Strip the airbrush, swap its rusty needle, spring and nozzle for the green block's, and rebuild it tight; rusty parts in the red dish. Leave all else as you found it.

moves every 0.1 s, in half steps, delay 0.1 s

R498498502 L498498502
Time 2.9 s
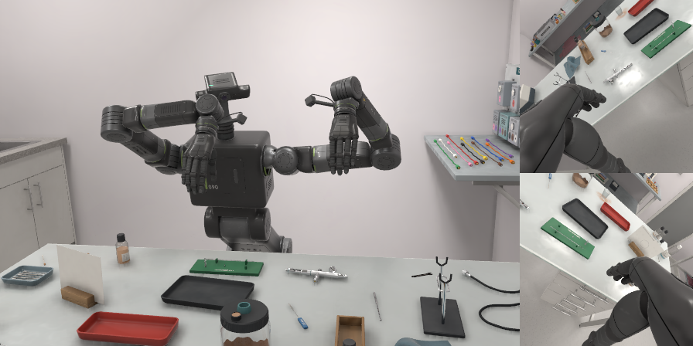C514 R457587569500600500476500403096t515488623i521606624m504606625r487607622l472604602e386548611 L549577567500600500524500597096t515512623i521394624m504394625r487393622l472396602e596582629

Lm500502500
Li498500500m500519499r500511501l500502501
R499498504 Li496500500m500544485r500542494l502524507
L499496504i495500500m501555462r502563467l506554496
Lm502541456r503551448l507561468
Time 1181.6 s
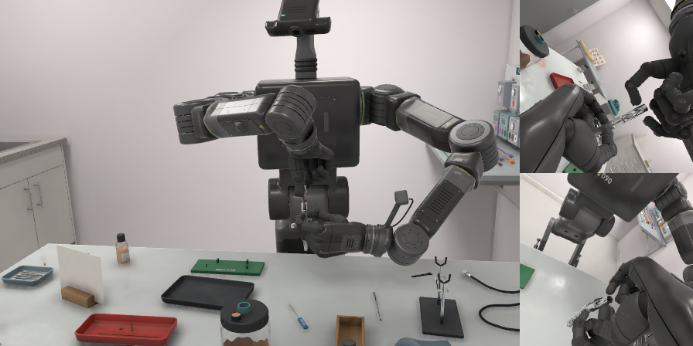C514 R519571481504599510532489594008t517531606i518563608m506543574r490540566l478539560e464534509 L516583483429478567569498572000t518464606i519445608m507455562r489457555l477458551e617556513

R497498503497444499500e574410515
R497496503497448499500e581418521
R497496503499464498500e562448516
R496498502500484500500
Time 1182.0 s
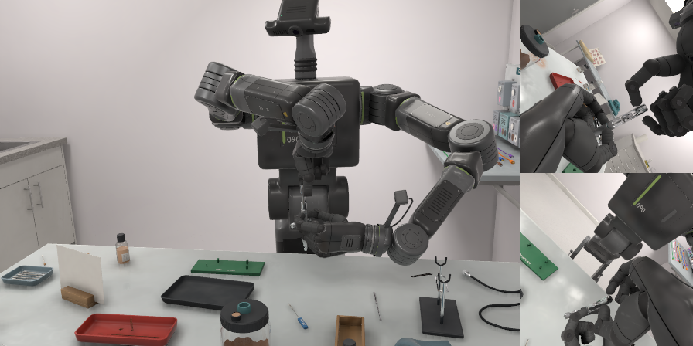C514 R519571482500600510492490599008t517531606i518563608m506543574r490540566l478539560e479516512 L516583483429479567569498572000t518464606i519445608m507455562r489457555l477458551e617556513

R494500501500496500500
hold
hold
hold
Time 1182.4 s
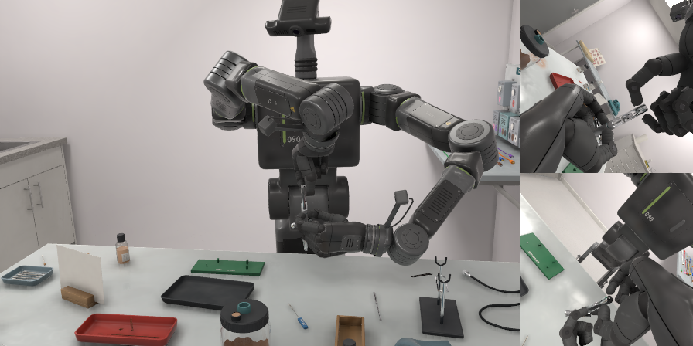C514 R519571481500600510485490598008t517531606i518563608m506543574r490540566l478539560e482514513 L516583483429479567569498572000t518464606i519445608m507455562r489457555l477458551e616556513

hold
hold
hold
R497500503497502499500t500503500i500497500
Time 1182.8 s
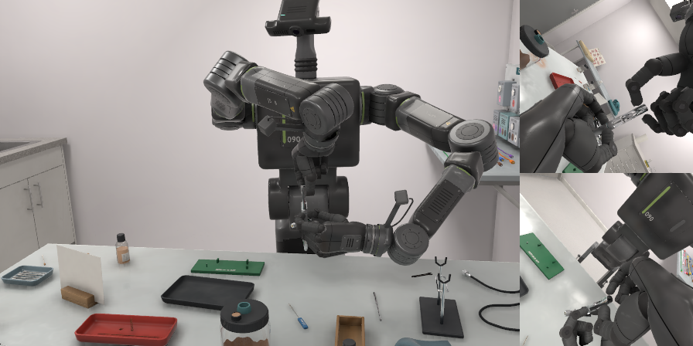C514 R519571482500600510485490598008t517531606i518563608m506543574r490540566l478539560e482514513 L516583483429479567569498572000t518464606i519445608m507455562r489457555l477458551e617556513

R497500503497506499500t500505500i500495500
R497500503497508499500e486504498
R499500503497510499500i500495500
R499500503500520500500t500497500i500495500e478516494
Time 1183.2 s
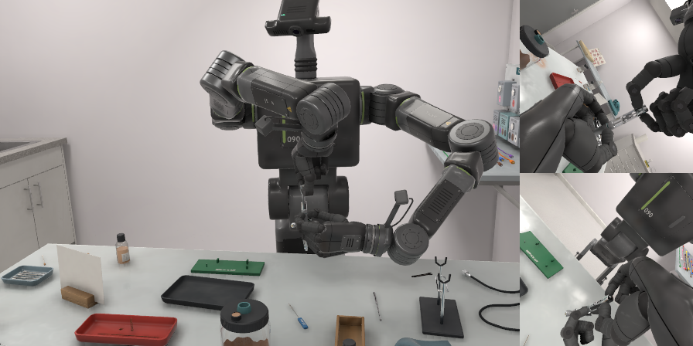C514 R519572482501600508490492599002t517535606i518559608m506543574r490540566l478539560e480513513 L516583483429479567569498572000t518464606i519445608m507455562r489457555l477458551e617556513

R497498503501534502500t500497500i500499500e464522492
R496498502501552502500t501502498i501498498m500500499r500501499l500500499e442526493
R498498501500566500500t501506497i501496496m500500497r500500497l501500497e426524496
R498500501500572500500t501509496i501493496e415528500
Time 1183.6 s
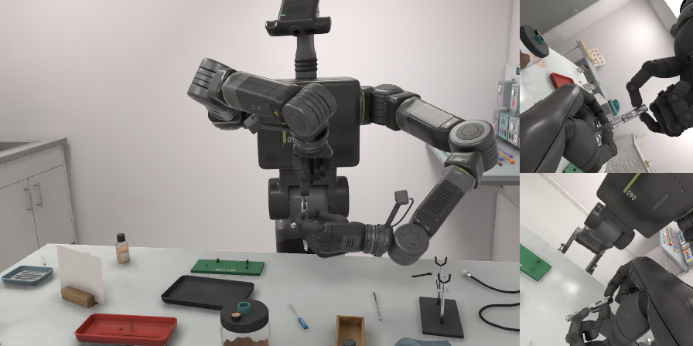C514 R519572481502600508518492598002t518534606i519557607m506543574r490540565l478539559e473516512 L516583483429478567569498572000t518464606i519445608m507455562r489457555l477458551e617556513

R496498502500572500500t501507497m500500497r500500497l501501497e412532504
R498496501502574499500m500500497r500500497l501501497e412536508
R498498501503574501500m500500497r500500497e413536516
R498498501501574502500i501493497m500500497r500500497l500500498
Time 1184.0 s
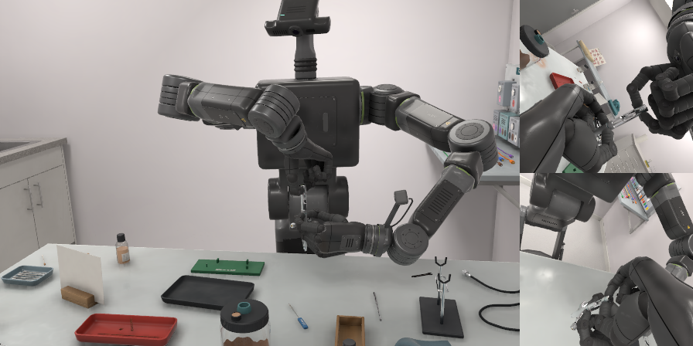C514 R519572481505600507565492576000t518535606i519557607m506544570r490540561l479540555e455522513 L516583483429479567569498572000t518464606i519445608m507455562r489457555l477458551e617556513

R498498501501572502500m500500497r500501497l500500498
R498496501500572500500
R498498501500572500500m500500497r500501498l500501498e439476536
R498498501500574500500
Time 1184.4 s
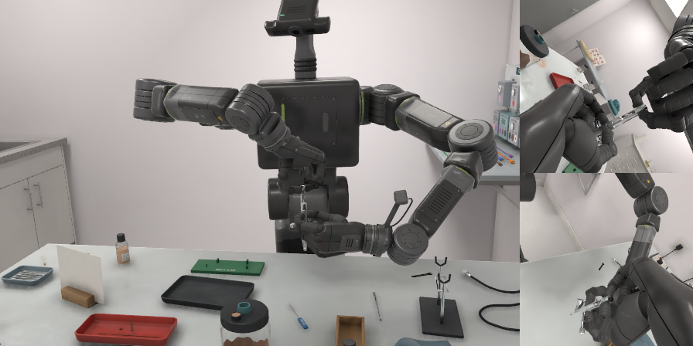C514 R519572480507600504594492533000t518535606i519556608m506544566r490541558l479540553e439524518 L516583483429479567569498572000t518464606i519445608m507455562r489457555l477458551e617556513

R498498501501574502500 Lt503481490
R498498501502574499500t500506497m500501498r499501499l500501499e469448538
R498498501500572500500
R499498503501574502500
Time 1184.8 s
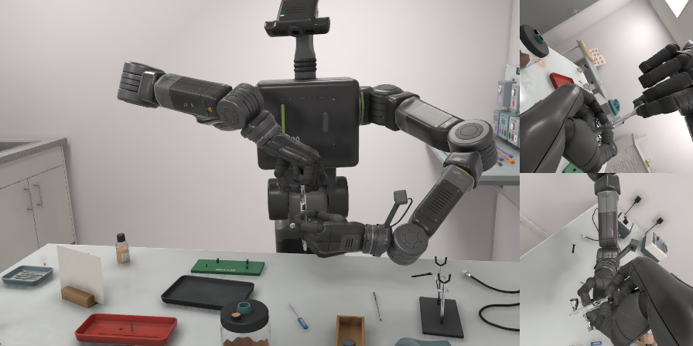C514 R518572480507600501598493481000t518535606i519556608m506544564r490541557l478541552e430515526 L516583483429479567569498572000t518464606i519445608m507455562r489457555l477458551e617556513

R502498504501572502500r500501499e537388538
R502498504501572502500
R501498502501570502500
R499498503502560499500e624384548
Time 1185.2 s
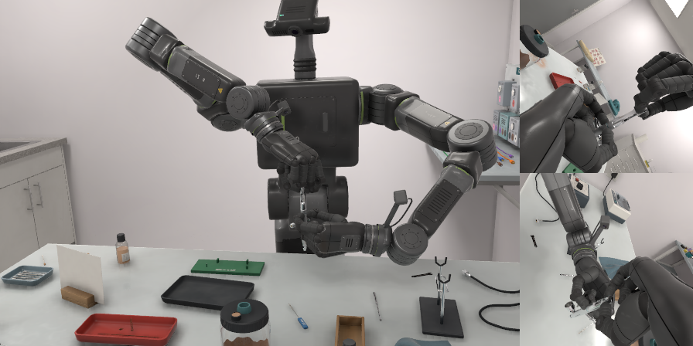C514 R518572480506600498577494436001t517535606i519556608m506545563r490542556l478542551e437493534 L516583483429479567569498572000t518464606i519445608m507455562r489457555l477458551e616556513

R497498503502548499500e584436531
R497500503501542502500e545474513
R496500502501542502500e520494500
R496498502500554500500e501510488
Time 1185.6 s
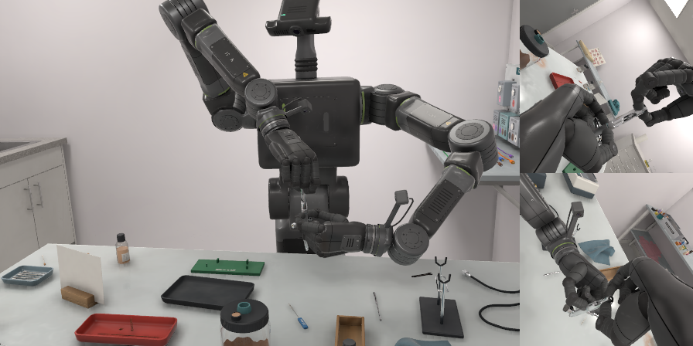C514 R518572480504600497551496414001t517535606i519556608m506545563r490542556l478542551e455476542 L516583483429479567569498572000t518464606i519445608m507455562r489457555l477458551e616556513

R496498502500566500500e496522476
R499498503500572500500e505526467
R502498504501574502500e515530460
R500498504501574502500e524536456
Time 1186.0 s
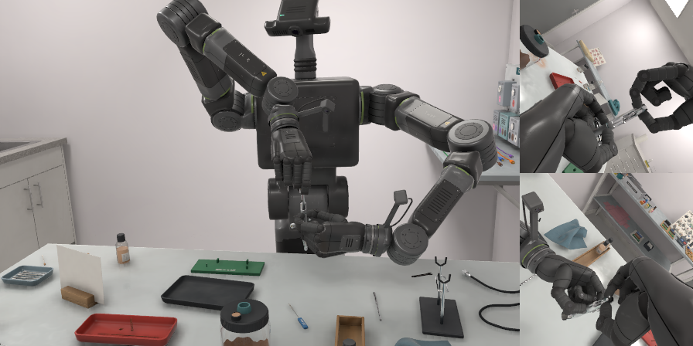C514 R517572480502600496507496400001t516535606i519556608m506545563r490542556l478542551e455479538 L516583483429479567569498572000t518464606i519445608m507455562r489457555l477458551e616556513

R500500504501570502500e526540456
R500498504501560502500e523542457
R498498505501546502500e516538462
R497498503501526502500
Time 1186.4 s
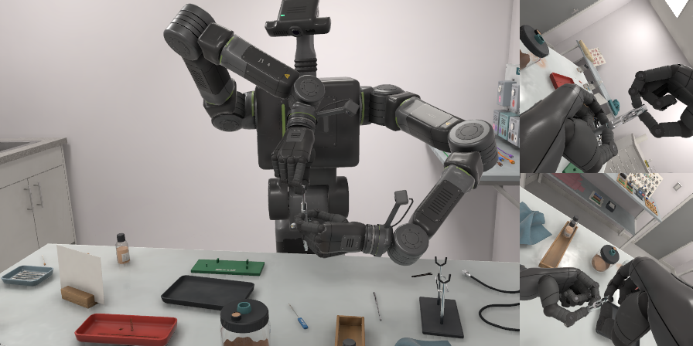C514 R517572481500600496462496408001t516535606i519556608m506545563r490542556l478542551e460487529 L516583483429478567569498572000t518464606i519445608m507455562r489457555l477458551e616556513

hold
hold
R499498503500500500500
hold
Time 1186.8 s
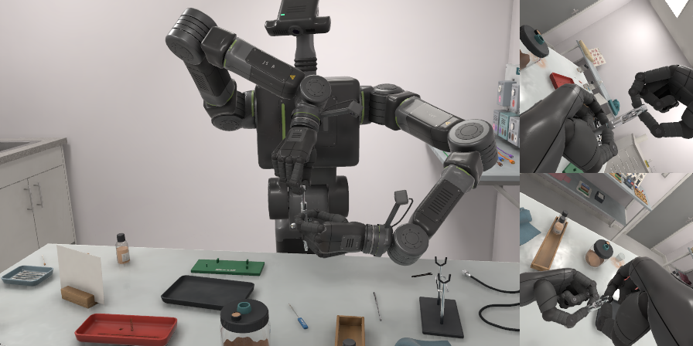C514 R517572481499600497455496411000t516535606i519556608m506545563r490542556l478542551e461490526 L516583483429479567569498572000t518464606i519445608m507455562r489457555l477458551e616556513

hold
R499498503500498500500t502504499i501496498e493510494
R499498503501494502500t500501500i500499500e487518490
R499498503501482502500t500499500i500501500e472522491
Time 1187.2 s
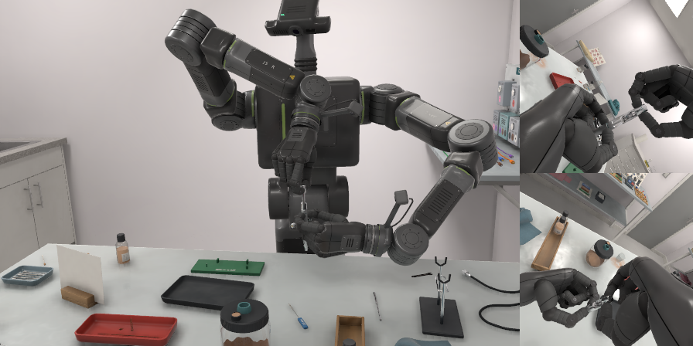C514 R517572481499600497456496410001t516535606i519556608m506545563r490542556l478542551e460490526 L516583483429479567569498572000t518464606i519445608m507455562r489457555l477458551e616556513

R500498500500466500500t500498500i500502500
R500498500501442497500t501497500i500502499
R498498501501424497500t500497501i499503500
R498498501498414496500t500497500i499503500e410530520
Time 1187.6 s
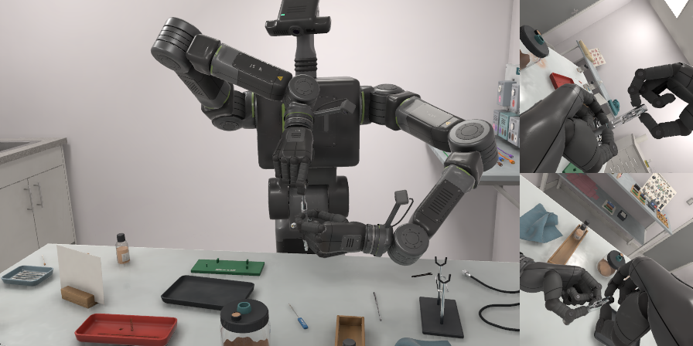C514 R518572480499600497485497401004t516532606i519559607m506545563r490542556l478542551e452494526 L516583483429479567569498572000t518464606i519445608m507455562r489457555l477458551e616556513

R500498500498410496500t501499500i500504500m500499505r500500503l500499501
R500498500498414496500i500503500m500500506r500499504l501498505
R502498499498416496500m500501507r500498507l500499504e441536515
R502498499498422496500t501500500m500500506r500500504l500499503
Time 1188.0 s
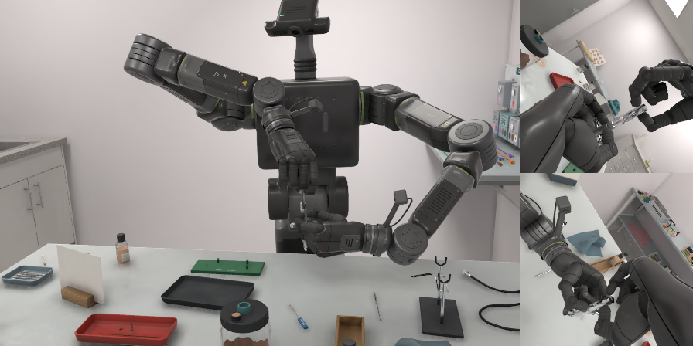C514 R518572480503600498545497411008t517531606i518563608m506544568r490542559l478540554e435501529 L516583483429479567569498572000t518464606i519445608m507455562r489457555l477458551e617556513

R503496501498426496500m500499505r500500503l500500502
R503496501499430498500r500500502e468576486
R503498501499434498500r500500502l501500502
R501500502499446498500m500500501r500500502
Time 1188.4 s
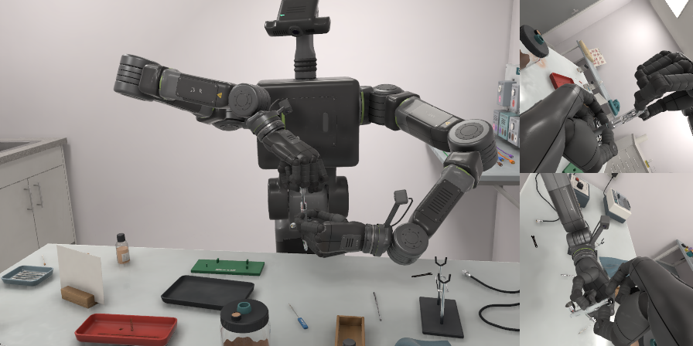C514 R518572480505600500584495445008t517531606i518563608m506543573r490541564l478540557e427511529 L516583483429479567569498572000t518464606i519445608m507455562r489457555l477458551e617556513

R501498502499468498500l500500502
Rr500499501
Rr500499501
hold
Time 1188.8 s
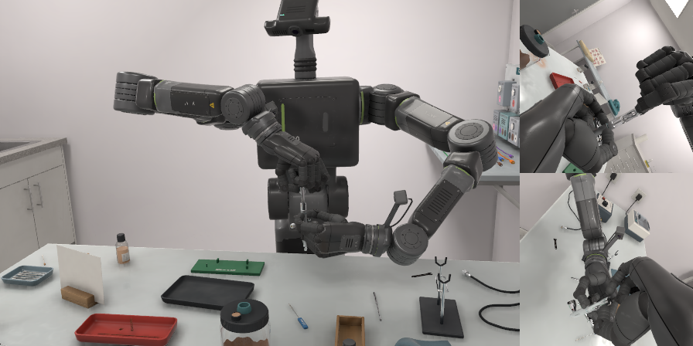C514 R518572480507600501593494463008t517531606i518563608m506543574r490541565l478540559e426520527 L516583483429479567569498572000t518464606i519445608m507455562r489457555l477458551e616556513

Rl501499501
hold
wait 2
R503498501
hold
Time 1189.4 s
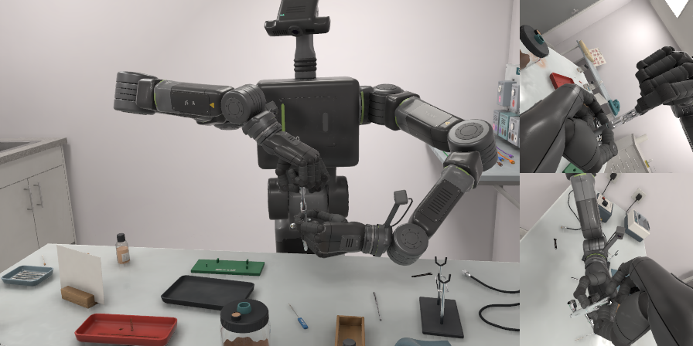C514 R518572480507600501593494463008t517531606i518563608m506543574r490540566l479539560e426520527 L516583483429479567569498572000t518464606i519445608m507455562r489457555l477458551e616556513

hold
hold
R497498503500502500500t500504500i500496500
R495498504499504498500t500505500i500495500
R497498503499508498500i500495500
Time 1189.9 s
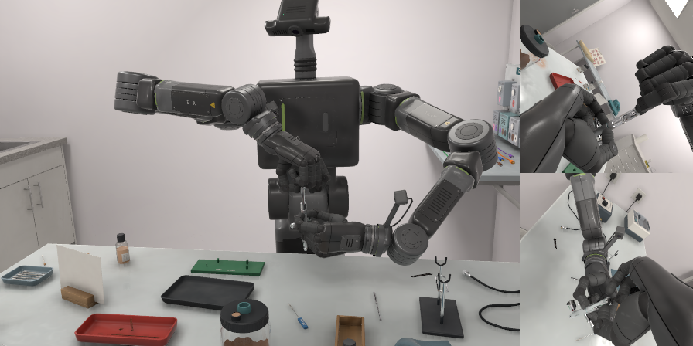C514 R519572480507600501592494462007t517531606i518563608m506543574r490540566l479539560e426520527 L516583483429479567569498572000t518464606i519445608m507455562r489457555l477458551e616556513

R499498503499510498500t500501500i500495500
R499498503500522500500t500497500i500495500
R499498503501532502500t500499499i500499499
R499498503501542502500t501504497i501497497m500500498r500500498l500501498e509454511
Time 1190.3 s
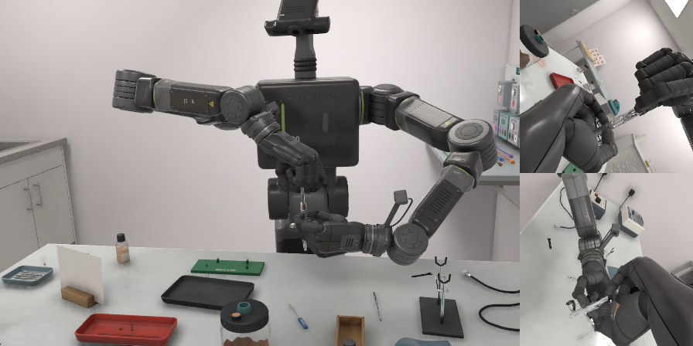C514 R518572480508600500589493454002t517533607i518557608m506543574r490540566l479539560e425518528 L516583483429479567569498572000t518464606i519445608m507455562r489457555l477458551e616556513

R499498503501546502500t501509496i501495496m500500497r500500497l501500497
R500496504500548500500i501493496m500500497l501500497
R502496504500550500500t501508497i501492496m500500497r500500497l501500497
R501498502501550502500i502491496m500500497r500500497
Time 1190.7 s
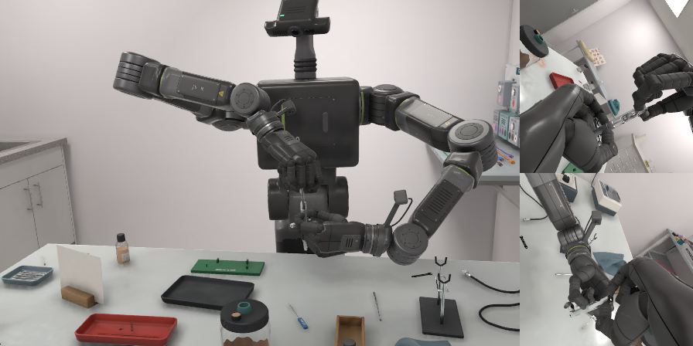C514 R518572480506600498570494429000t517535605i519556607m506543572r490540564l479539557e427509530 L516583483429479567569498572000t518464606i519445608m507455562r489457555l477458551e617556513

R501498502503548501500m500500497r500500497l500500498e530470493
R499498503503544501500m500500497r500500497l500500498
R500498504500534500500
R500498504500520500500t503509496m500500497r500501497l500501498
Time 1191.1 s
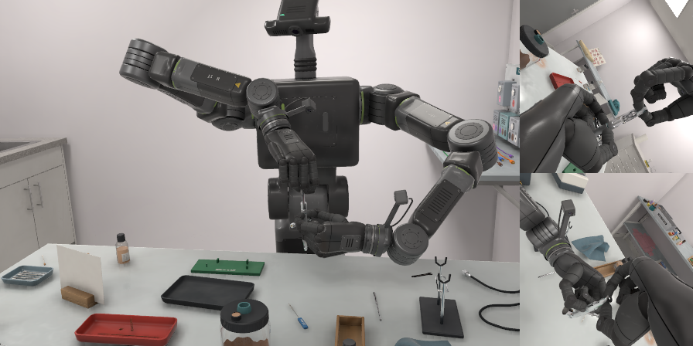C514 R517572480505600497543496410000t516535606i520556607m506543568r490540560l479539554e432503530 L516583483429479567569498572000t518464606i519445608m507455562r489457555l477458551e616556513

R501498502500508500500
Rm500500497l500501498
hold
Rt504509495m500501498r499501499l500501499
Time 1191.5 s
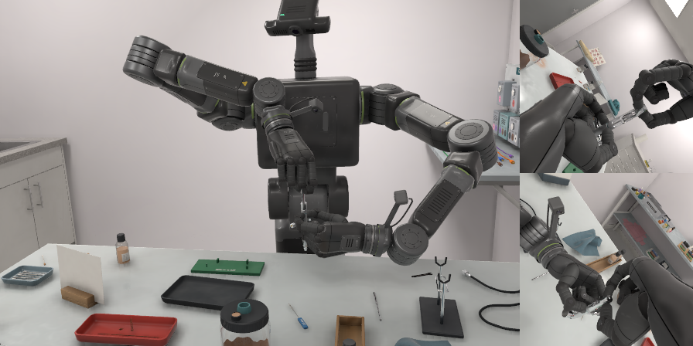C514 R517572480504600497534496406000t515535606i520556608m507543565r490541558l479540552e434502529 L516583483429479567569498572000t518464606i519445608m507455562r489457555l477458551e616556513

Rt503505497i500495497m500501500r500501499
Rt500501500i500499500m500500501r500500501l500500501
R499498503t500499500i500501500r500499501l500499501
Rt500498500i500502500
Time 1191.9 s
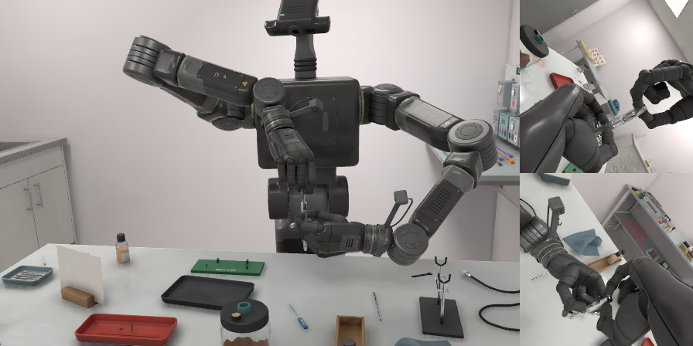C514 R517572480504600497534496406001t515534606i520556608m507544564r490541557l478541552e434502529 L516583483429479567569498572000t518464606i519445608m507455562r489457555l477458551e616556513

Rt500497500
Rt500497501i500503500
Rt501495500i500506500m500499503r500500502l501500502
Rt502498500i499506500m500500506r500500504
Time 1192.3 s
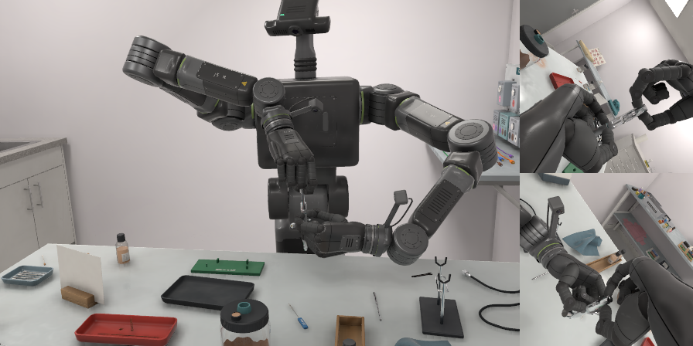C514 R517572480504600497534496406005t515531607i520559608m507544564r490540558l478540552e434502529 L516583483429479567569498572000t518464606i519445608m507455562r489457555l477458551e616556513

Ri498504500m500500506r500499504l501499505
Rm500500506l500499504
Rm500500504r500500502l500499504
Rr500500502l500500502
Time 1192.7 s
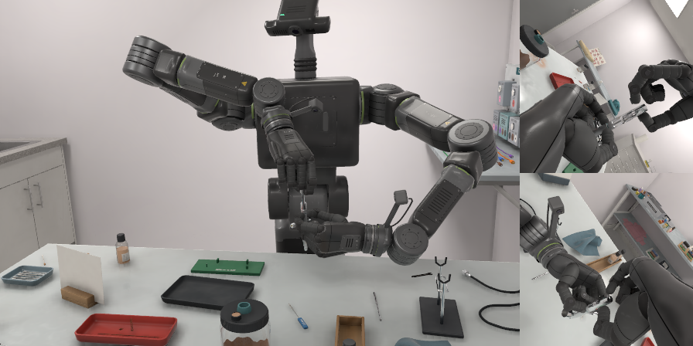C514 R517572480504600497534496406009t517529606i518564608m507543572r490539562l479539557e434502529 L516583483429479567569498572000t518464606i519445608m507455562r489457555l477458551e616556513

Rr500500502l500500502
Rm500500501r500500502
hold
Rr500501501
Rr500501501
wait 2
R502492504t500498500i499502500
R499484503
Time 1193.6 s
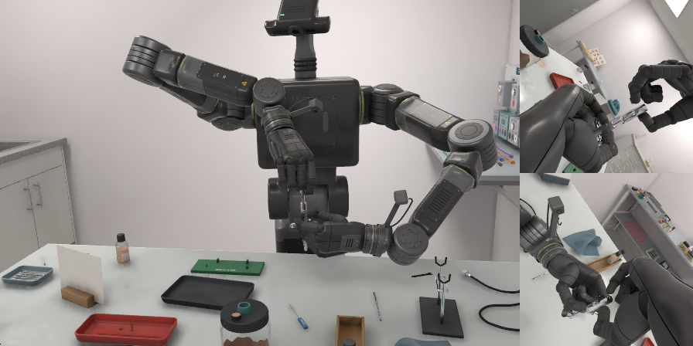C514 R517572480504600497534496406009t517529606i518564608m507543574r490540566l478539560e434502529 L516583483429479567569498572000t518464606i519445608m507455562r489457555l477458551e616556513

R491470504
R479462507500496500500i500501500
R450462516498492501500
R418470523498488501500e423508563 L500498504499498498500
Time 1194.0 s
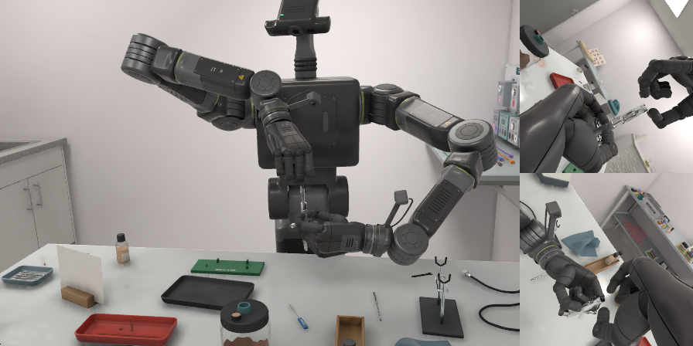C514 R515567480504600497535496406012t517528606i517566608m507543574r490540566l478539560e432501532 L516583483429479567569498572000t518464606i519445608m507455562r489457555l477458551e616556513

R385480531499482503500e397526585 L501498508494498492500
R369484536499478503500e389548600 L502496514487496481500
R363490537498478501500e395566608 L508498523476492465500e533428505
R365492536498478501500e412574609 L512506532467490451500
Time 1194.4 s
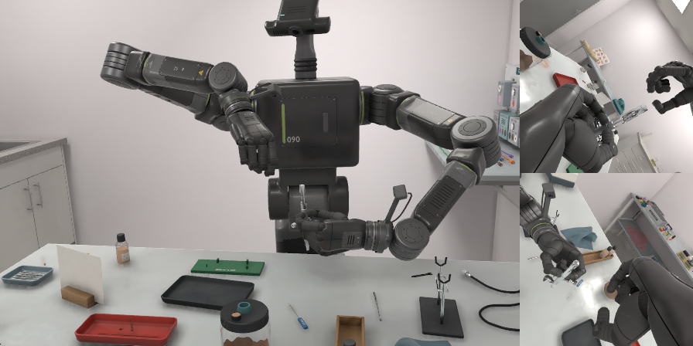C514 R494562486504600496546495411012t517527606i517567608m507543574r490540566l478539560e412506548 L516583484427486567568497574000t518464606i519445608m507455562r489457555l477458551e619553513

R371494535499480503500 L518512536458488440500
R385496531499482503500 L518522540456486434500e526384519
R414498523499486503500 L518532540455486433500e502382514
R446498515501490502500 L514544537455486432500e482402508
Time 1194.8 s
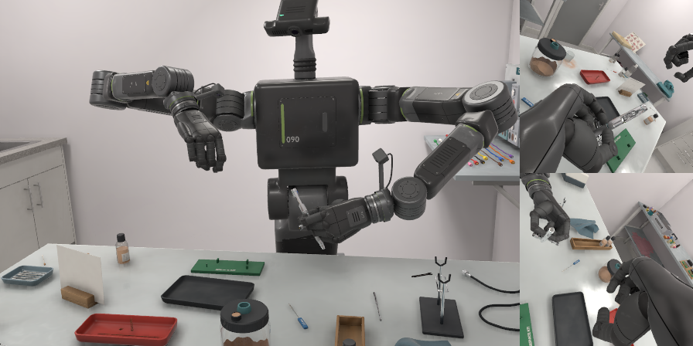C514 R467561492504600495558494419012t517527606i517567608m507543574r490540566l478539560e397522570 L519588490425533557558492581000t518464606i519445608m507455562r489457555l477458551e627532516

R476496506501494502500 L513556534456486434500e480450500
L513572534457486434500e484506489
L513582529458488435500e479554477
L511588524460488439500e459580466
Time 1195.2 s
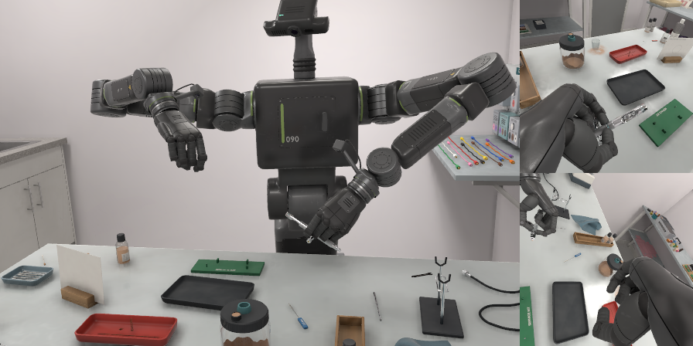C514 R460561494504600495562494422012t517527606i517567608m507543574r490540566l478539560e395526575 L522601497447578533546494589000t518464606i519445608m507455562r489457555l477458551e624522517

L505580517468490453500e450574465
L501568513477492468500
R501498502 L501554506487496481500
L503540501
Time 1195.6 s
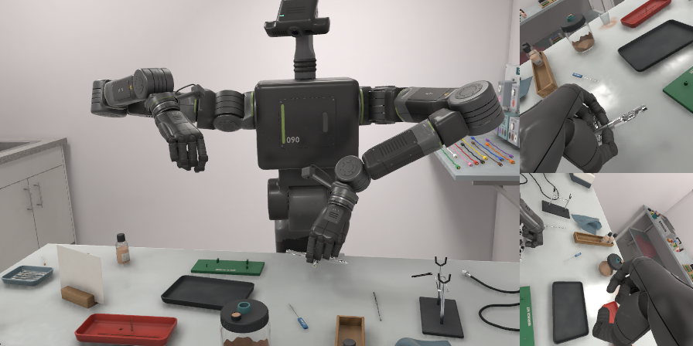C514 R460562494504600496562494422012t517527606i517567608m507543574r490540566l478539560e395526575 L524619500477597510539500592000t518464606i519445608m507455562r489457555l477458551e615536510

L504526500
L504514500
L503506501
hold
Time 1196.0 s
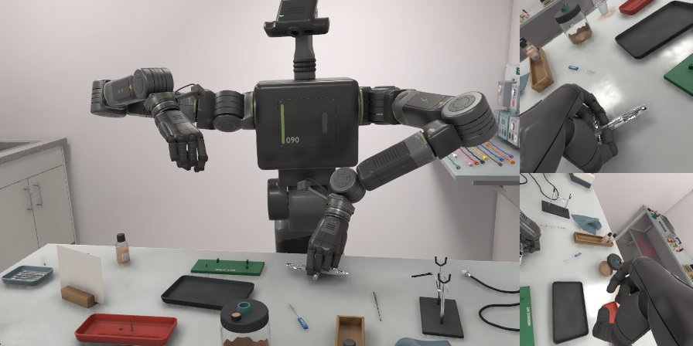C514 R460561494504600496562494422012t517527606i517567608m507543574r490540566l478539560e395526575 L524626500480598508538500592000t518464606i519445608m507455562r489457555l477458551e613541510

hold
hold
hold
hold
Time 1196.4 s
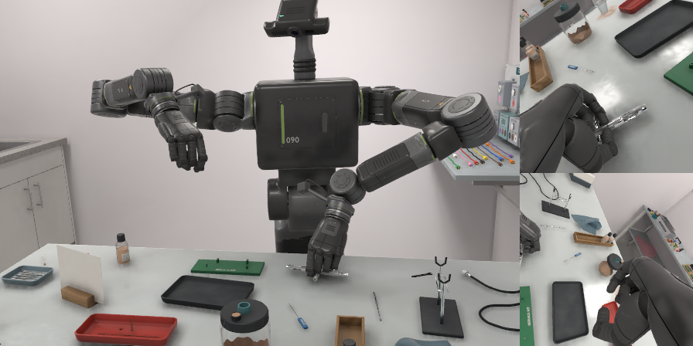C514 R460561494504600496562494422012t517527606i517567608m507543574r490540566l478539560e395526575 L524626500480598508538500592000t518464606i519445608m507455562r489457555l477458551e613541509

hold
R505496502
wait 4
L503500501
L503502501
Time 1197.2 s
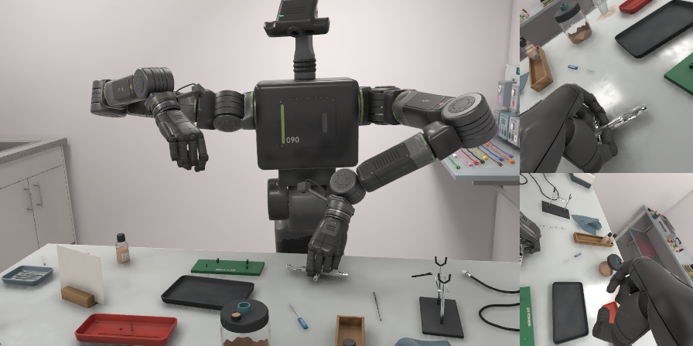C514 R460561494504600496562494422012t517527606i517567608m507543574r490540566l478539560e395526575 L524626500480598508538500592000t518464606i519445608m507455562r489457555l477458551e613541509

L503506501
L501506502498498501500
L501506502
hold
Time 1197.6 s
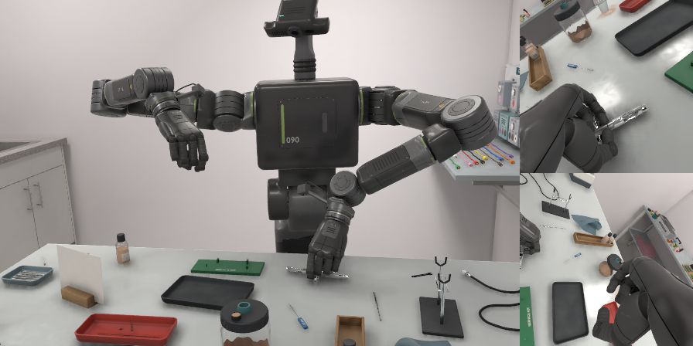C514 R460561494504600496562494422012t517527606i517567608m507543574r490540566l478539560e395526575 L524627500480598507538501593000t518464606i519445608m507455562r489457555l477458551e613543509

L503502501
hold
L503500501
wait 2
Lt501490495i503512492
L501498502t500499500i500501500
Lt500501500i500499500
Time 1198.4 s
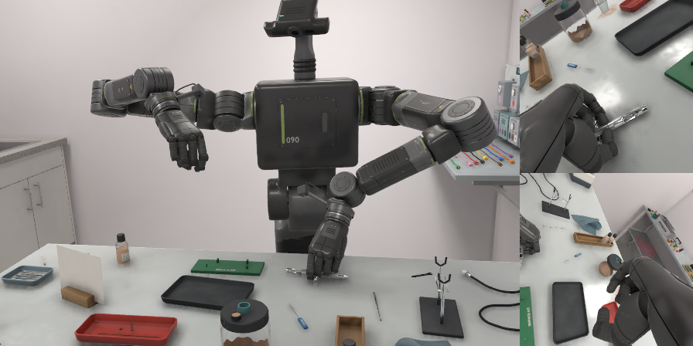C514 R460561494504600496562494422012t517527606i517567608m507543574r490540566l478539560e395526575 L524628500480598507538501593000t518465606i519445608m507455562r489457555l477458551e613543510

Lt500501500i500498500
Lt500502500i500498499
Lt500503500i500498500
Lt499509500i499490500m500501504r500502504l501502502
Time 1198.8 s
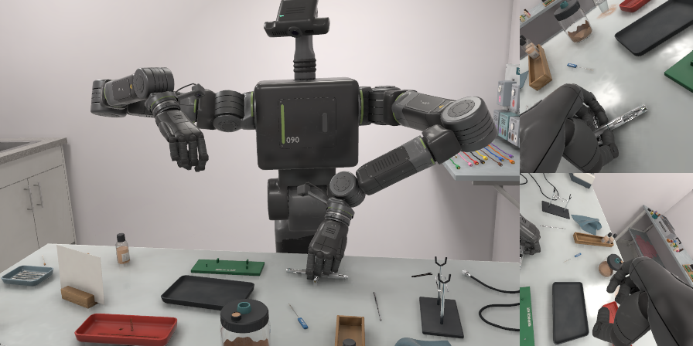C514 R460561494504600496562494422012t517527606i517567608m507543574r490540566l478539560e395526575 L524628500480598507537501593004t518467606i519442608m507455562r489457555l477458551e613543509

Lt499510501i499489500m500502507r500501503l500501502
L503492501t499506501i499492500m500501508r501502507l500501504
L503484501t500501500m500501507r500501504l501503504
L503470501t500498499m500500505l501502505
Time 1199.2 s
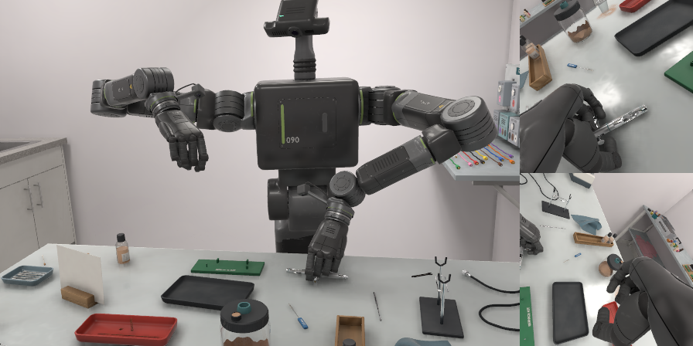C514 R460561494504600496562494422012t517527606i517567608m507543574r490540566l478539560e395526575 L524627500480598507538501593017t517476607i517432608m507456570r490459561l477459554e613543509

L503458501r500500502
L502448504r500500502l501499503
L503442507r500500502l501500502e506450504
L511434519r500500502e512442508
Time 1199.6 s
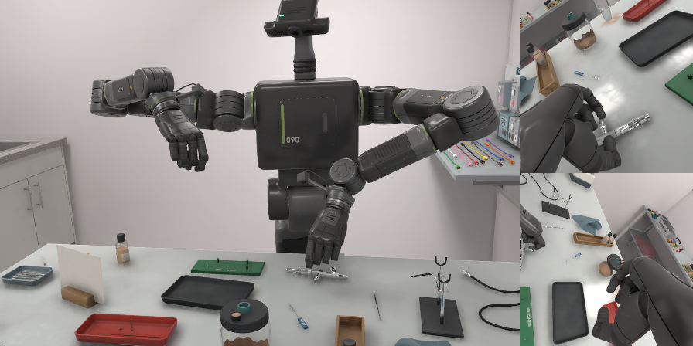C514 R460561494504600496562494422012t517527606i517567608m507543574r490540566l478539560e395526575 L524618500480598507537501593015t517475606i517432608m507457574r490459564l479461559e614537510

L516428532r500500502
L523422547
L526416554
L527418556
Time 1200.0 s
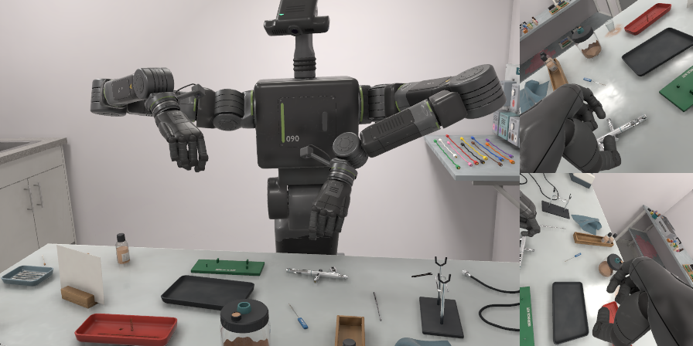C514 R460561494504600496562494422012t517527606i517567608m507543574r490540566l478539560e395525575 L528603507480598507537501593015t517474606i517432608m507456574r490459566l479461560e617526512

L524426550r500501500e524436529
L518446536
L512464523
L507482510
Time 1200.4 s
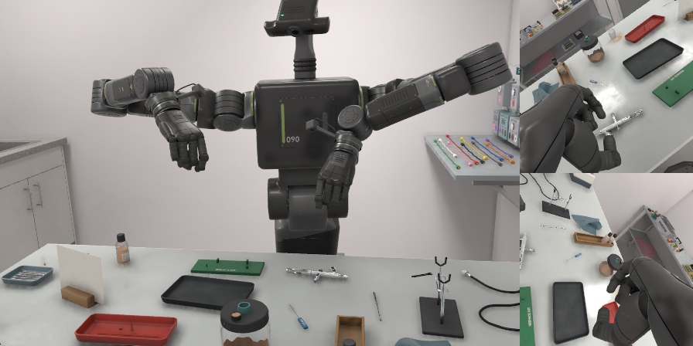C514 R460561495504600496562494422012t517527606i517567608m507543574r490540566l478539560e395526575 L532590516480598507537501593015t517474606i517432608m507456574r490460566l479461560e622514518

R502498499
hold
hold
hold
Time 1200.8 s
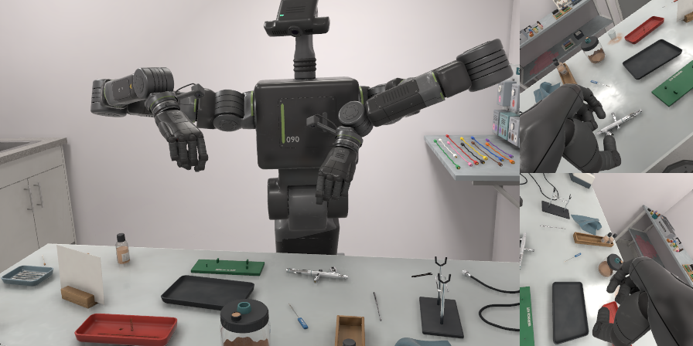C514 R460561494504600496562494422012t517527606i517567608m507543574r490540566l478539560e395526575 L532589517480598507537501593015t517474606i517432608m507456574r490460566l479461560e623512519

hold
hold
hold
hold
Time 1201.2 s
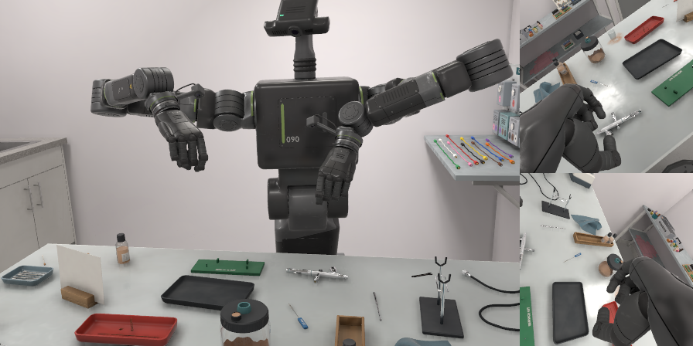C514 R460561494504600496562494422012t517527606i517567608m507543574r490540566l478539560e395526575 L532589517480598507538501593015t517474606i517432608m507456574r490460566l479461560e623512519

hold
hold
